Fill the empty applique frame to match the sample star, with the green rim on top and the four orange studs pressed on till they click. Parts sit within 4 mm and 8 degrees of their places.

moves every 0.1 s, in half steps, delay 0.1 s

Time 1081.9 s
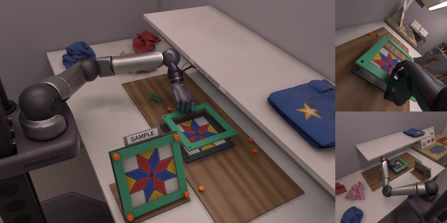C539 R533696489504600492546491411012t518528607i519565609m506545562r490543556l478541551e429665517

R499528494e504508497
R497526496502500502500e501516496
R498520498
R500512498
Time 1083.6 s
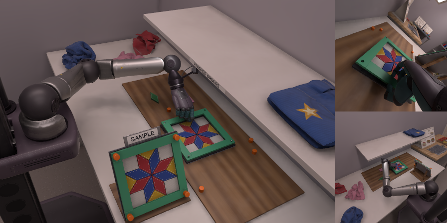C539 R533703489502600496546496412013t518528607i517565608m506545562r490543556l478541551e429667517

R500500498500498500500
R502500498500496500500
R501500496500494500500
R499500496500494500500
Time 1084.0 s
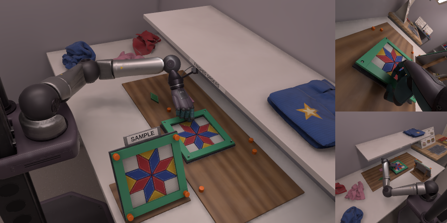C539 R533703489502600496548496412013t518527607i517565608m506545562r490543556l478541551e429667517

R499500496502494500500
hold
hold
hold
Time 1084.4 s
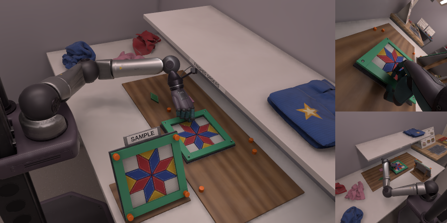C539 R533703489502600497550496414013t519527607i518565608m506545562r490543556l478541551e429667517

R500500498
R500502498500502500500
R499508496502506500500
R499512496504508501500
R499510496504508501500
R501508496t499503498i501496499
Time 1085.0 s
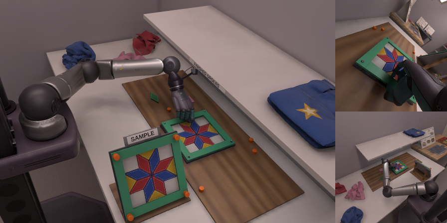C539 R533705489501600498548497412013t518527607i518564607m506545562r490543556l478541551e430667517

Rt500501499i500499500
Rt500499500i500501500
Rt500497500i499504500
Rt500496500i499505500
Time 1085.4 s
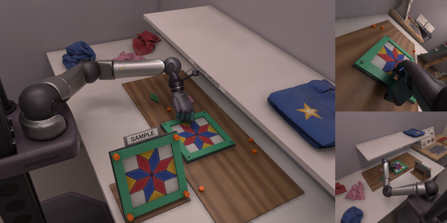C539 R533705489501600498546498411014t518526608i518564607m506545562r490543556l478541551e430667517

hold
Rt500498500
Rt500500499i500501500m500499503r500499502l500499501
Rt499501499m500499506r500497503l501497503
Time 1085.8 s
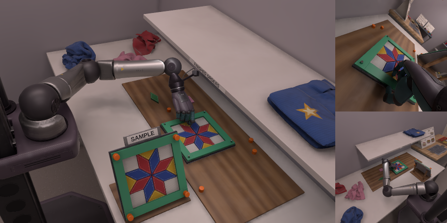C539 R534705488501600498546498411020t518522608i517569607m506545562r490543556l478541551e430667517

R498492498r500498506l500498505
R498482498t499506499i500495500m500499509r500499509l501499507
R494464503500498500500l500500506e499486504
R487450510502494500500e491484506
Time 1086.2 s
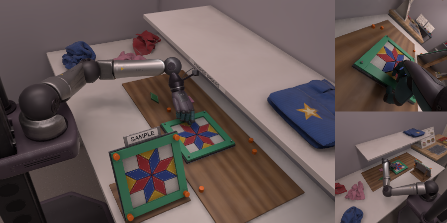C539 R534704489501600498546498411017t517524606i517569608m506544569r490540562l478539556e430667517

R472450527502484500500t500499500i500499500r500500501l500500501
R455462546502474500500t500502499i500497498m500500498r500500498l500500498
R440482565502462502500t500498500i500499500m500501500r499500500l501500500e419494513
R431500572502458502500t500501499i500497499m500500499r500500499l501500499e406508507
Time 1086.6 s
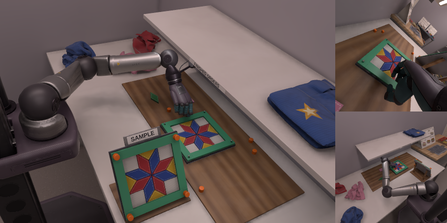C539 R528696494501600499555499417010t517528606i518564607m507543573r490540565l478539559e421663519

R436518565502462502500t501500501i500501501m500500501r500500501l500500501
R448528551500470502500l500500501
R469526531500480502500t500501501
R484520515
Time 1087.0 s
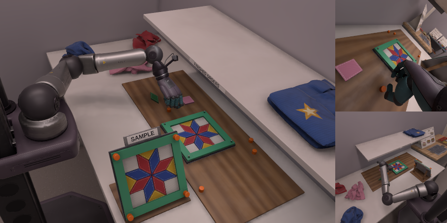C539 R518699505500600500572500430010t518528606i518564607m507543574r490540566l479539559e409666519

hold
hold
hold
hold
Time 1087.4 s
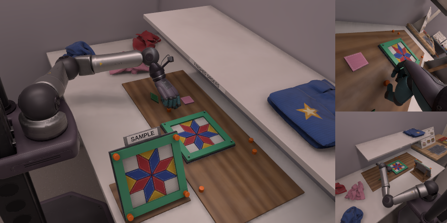C539 R517701507500600500574500432010t517529606i518565608m507543574r490540566l479539560e408666519

R500502498
R498508498
R498518498
R498524498e494502499
R500522498e494496501
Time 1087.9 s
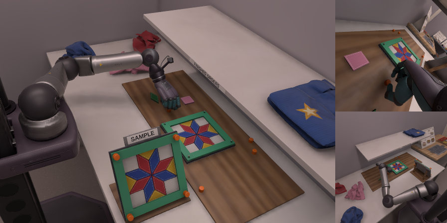C539 R517704507500600500574500432010t517529606i518565608m507543574r490540566l479539560e407667519

R500516498e494488503
Re494488503
hold
hold
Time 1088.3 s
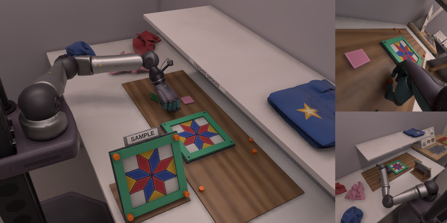C539 R517706507500600500574500432010t517529606i518565608m507543574r490540566l479539560e407665519

Rt500505500i500495500
hold
Ri500495500
Rt500501500
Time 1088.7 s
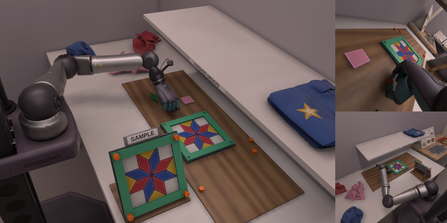C539 R517706507500600500574500432005t517533607i518561608m507543574r490540566l479539560e407665519

Rt501502498i501496498r500500499l500500499
Rt501507495i502492495m500500497r500500497l501500497
Rt501511493i502488493
R500494498t501511494i502489494m500500497r500500497l501501497
R499484496t501513494i503487494m500500497r500500497l501500497
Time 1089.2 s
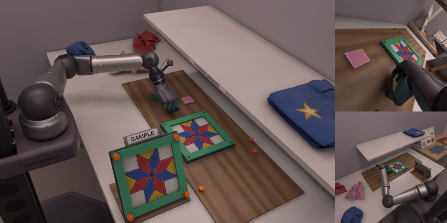C539 R517706507500600500574500432005t518532606i518560608m507543571r490540563l479539557e407665519

R499462492m500500497
R497444484i502487493m500500497r500500497l500500498
R492436465m500500497r500500497l500500498e495474505
R488442439
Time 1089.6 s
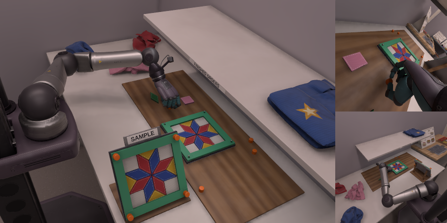C539 R517700505500600500574500432004t517532607i521560609m507543568r490540560l479539554e407662520

R483460410m500500497r500501497l500501498
R480476390e492490501
R480490388
R482496400m500501498r499501499l500501499
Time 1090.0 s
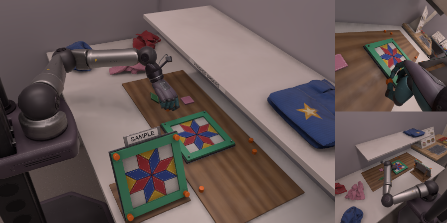C539 R514693491500600501574501432004t518532607i520560608m507543564r490541557l479540552e406658520

R486500429
R491500455
Rm500501500r500502499l500501500
hold
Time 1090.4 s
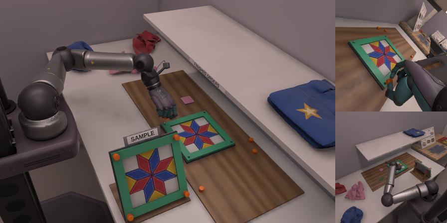C539 R512693479500600501574501432005t518532607i520560608m507544563r490542556l478541551e406657521

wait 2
R500500498
R500504498
R499510496498500500500
R499518496496500503500
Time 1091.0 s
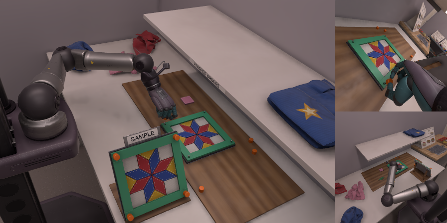C539 R512694479500600500574500432005t518532607i520560608m507545563r490543556l478542551e406657520

R499520496497500505500e504514499
R499520496e502514500
R499518496t503513493e504516497
R500514498e500510498
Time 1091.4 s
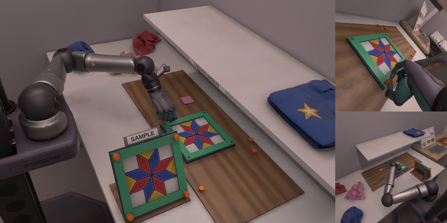C539 R512697478498600498574500432005t518532607i520560608m507545563r490543556l478542551e407659520

R500512498
hold
hold
hold
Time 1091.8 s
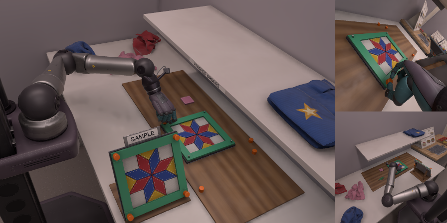C539 R512699478498600498574501432005t519532607i520560608m507545563r490543556l478542551e407660520

R500496498
R497490496
R499480496
R500472498
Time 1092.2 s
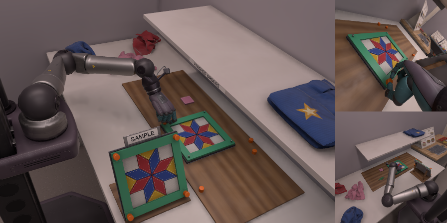C539 R512699478498600498574501432005t519532607i520560608m507545563r490543556l478542551e407660520

R500472498
R500478498
hold
hold
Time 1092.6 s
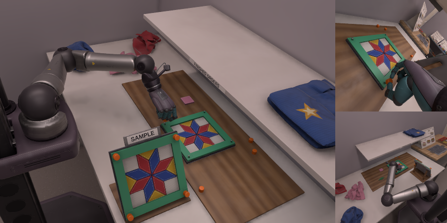C539 R512694478498600498574501432005t519532607i520560608m507545563r490543556l478542551e407657521

hold
hold
R498502498
R498506498
R498514498500500502500e502514498
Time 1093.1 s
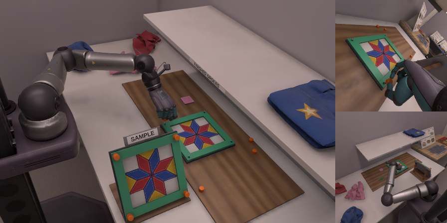C539 R512694478498600498574501432005t519532607i520560608m507545563r490543556l478542551e407657521

R500520498e502516498
R499522496
R499518496
R497514496
